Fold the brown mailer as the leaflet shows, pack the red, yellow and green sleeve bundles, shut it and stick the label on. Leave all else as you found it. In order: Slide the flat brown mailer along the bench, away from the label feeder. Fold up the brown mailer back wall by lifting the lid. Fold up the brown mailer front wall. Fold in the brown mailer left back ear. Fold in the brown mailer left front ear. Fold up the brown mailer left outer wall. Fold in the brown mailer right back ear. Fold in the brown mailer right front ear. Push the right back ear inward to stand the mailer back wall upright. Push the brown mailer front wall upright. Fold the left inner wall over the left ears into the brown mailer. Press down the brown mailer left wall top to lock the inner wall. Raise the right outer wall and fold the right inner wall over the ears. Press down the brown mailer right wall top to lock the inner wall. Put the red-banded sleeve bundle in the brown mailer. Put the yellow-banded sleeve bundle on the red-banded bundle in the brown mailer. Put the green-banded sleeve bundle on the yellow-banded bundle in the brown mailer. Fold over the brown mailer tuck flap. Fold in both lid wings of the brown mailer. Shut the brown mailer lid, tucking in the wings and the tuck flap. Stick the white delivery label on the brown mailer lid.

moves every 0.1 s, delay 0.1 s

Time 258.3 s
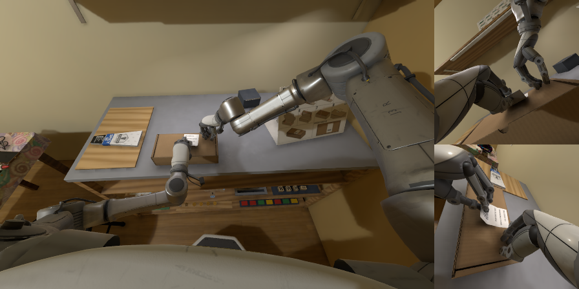C553 R490644371502600497415503552012t516536634i525564636m506564635r489565631e573540329 L466641356499564577504577436000t518455633i526445635m506443634r489448631e385623272 E505553

Lt496470485
Lt496470485r500506497
Ri499501499 Lt496471485
R501500499 Lt495471485
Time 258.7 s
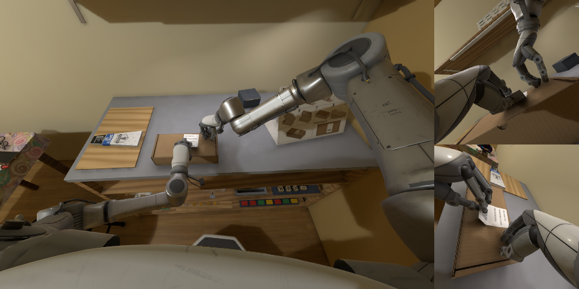C553 R490644371502600497415503552012t516536634i525564635m507564635r489565631e573540329 L466642355499564577504577436000t518455633i526445635m506443634r489450631e385623272 E505553

R499493499 Lt495470485r500504498
R495488499i500500501 Lt495470485
R489487499500502499500m500499500 Lt495470485
R480490499499505499500m499494498 Lt495471485
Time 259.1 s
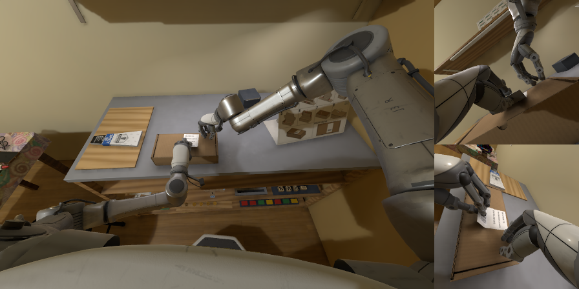C553 R488641371502600496415504553016t516536634i524565635m507572638r489565631e572537329 L466642355499564577504577436000t518455633i526445635m506443634r488450631e385623271 E505553

R468495500499509499500m499494497e465498503 L501500499t495471485
R462499501499511498500m500496498 Lt495471485
R462501501499511498500m500498499 Lt495471485
R471503500499509499500 Lt496483493i496512494m500505497r500502499
